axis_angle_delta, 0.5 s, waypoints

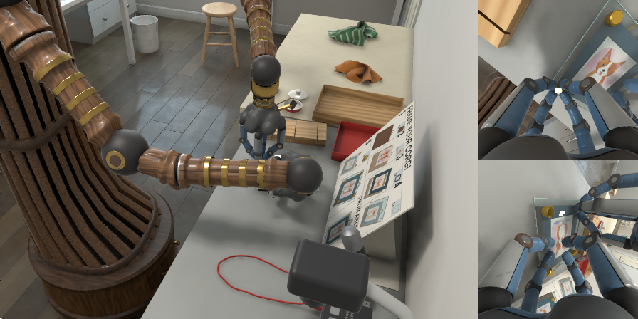R 750 -137 51, -14 73 -67, 59 61 54, 28, tips 0 -23 178, 24 0 179, 0 24 179, -23 0 180. L 657 -41 42, 0 0 -100, 100 -3 0, 15, tips 0 18 180, 17 0 179, 0 -17 180, -18 0 180. Base. Camera 772 -1023 822, -14 76 -63, 98 20 2

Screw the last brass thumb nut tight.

right position: -0.2 0.1 -1.0; rotation: -0.51 0.86 -0.08 0.9; gripper: 3.7; thumb: 0.0 -1.0 0.4; index: 0.0 0.0 0.0; middle: -0.1 0.0 0.0; ring: -1.8 -1.2 0.5
left position: 0.0 -0.1 -0.1; rotation: 0.00 0.00 -1.00 26.3; gripper: 0.0; thumb: 0.0 -1.7 -0.9; index: -2.1 0.0 -1.4; middle: 0.1 2.2 -1.4; ring: 2.2 0.0 -1.4
base: 0.0 0.0 0.0
